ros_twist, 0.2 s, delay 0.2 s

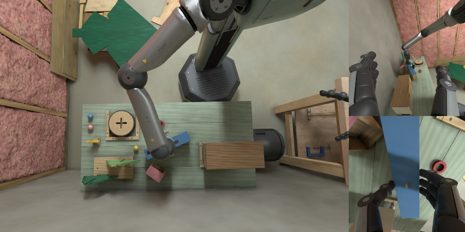R 473 -497 121, 0 0 -100, -99 -15 0, 49, tips 0 -34 144, 23 33 146, 0 33 146, -23 33 146. L 498 53 558, -13 -99 -7, -94 14 -32, 126, tips 0 76 145, 23 -74 147, 0 -74 147, -23 -74 147. Base. Camera 441 -456 1190, -10 3 -99, 25 97 0

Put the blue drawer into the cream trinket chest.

right_twist: {linear: {x: -0.043, y: 0.038, z: 0.097}, angular: {x: 0.05, y: 0.00, z: -0.49}}
right_gripper: {position: 0.034}
right_thumb: {thumb_x: 0.000, thumb_y: 0.000, thumb_z: 0.000}
right_index: {index_x: 0.000, index_y: 0.000, index_z: 0.000}
right_middle: {middle_x: 0.000, middle_y: 0.000, middle_z: 0.000}
right_ring: {ring_x: 0.000, ring_y: 0.000, ring_z: 0.000}
left_twist: {linear: {x: 0.000, y: -0.002, z: 0.000}, angular: {x: 0.00, y: 0.00, z: 0.00}}
left_gripper: {position: 0.126}
left_thumb: {thumb_x: 0.000, thumb_y: 0.000, thumb_z: 0.000}
left_index: {index_x: 0.000, index_y: 0.000, index_z: 0.000}
left_middle: {middle_x: 0.000, middle_y: 0.000, middle_z: 0.000}
left_ring: {ring_x: 0.000, ring_y: 0.000, ring_z: 0.000}
cmd_vel: {linear: {x: 0.000, y: 0.000}, angular: {z: 0.00}}
